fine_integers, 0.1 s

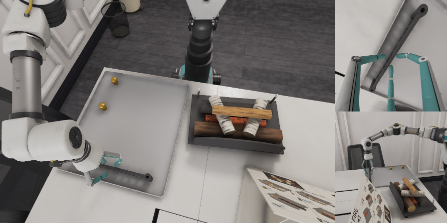R 694 -326 52, 1 0 -100, -99 16 -1, 38, tips 0 -26 200, 21 12 199, -22 12 200. Base. Camera 792 -65 694, -45 -10 -89, -9 99 -7
69440,-32600,5194,-20396,23849,-67,3763,0,-2569,19960,2132,1233,19913,-2205,1247,19952,0,0,0

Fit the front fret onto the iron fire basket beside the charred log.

69438,-32606,5187,-20402,23855,-80,3364,0,-1867,19961,1947,1139,19917,-1959,1096,19955,4,-10,-1
